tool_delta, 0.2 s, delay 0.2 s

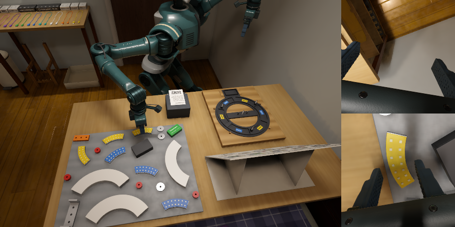R -128 740 550, 0 100 1, 22 1 -97, 50. L 442 526 1100, 0 100 0, 44 0 90, 110. Base. Camera 792, 1 76 65, 100 -1 0

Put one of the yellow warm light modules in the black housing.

R500500526500500500494 L500500500 B500500500
